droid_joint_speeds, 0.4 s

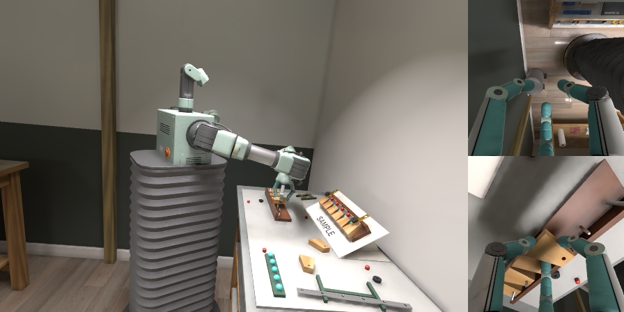R joints 74 33 -83 93 -138 109 44, 521 -163 67, -1 -1 -100, -94 33 0, 41, tips 0 -27 146, 25 16 146, -25 15 146. L joints 103 79 -97 126 -122 114 -80, 354 386 197, 0 0 -100, 0 -100 0, 44, tips 0 30 147, 25 -15 146, -26 -15 147. Torso joints 434. Base. Camera -385 -1098 547, 52 83 -21, 86 -51 9

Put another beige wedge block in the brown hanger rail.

[-0.05, -0.01, -0.01, -0.03, -0.02, -0.05, 0.01, 0.81, 0.000, 0.000, 0.000, 0.000, 0.000, 0.000, 0.000, 0.000, 0.000, 0.00, 0.00, 0.00, 0.00, 0.00, 0.00, 0.00, 0.69, 0.000, 0.000, 0.000, 0.000, 0.000, 0.000, 0.000, 0.000, 0.000, 0.000, 0.000, 0.000, 0.000]
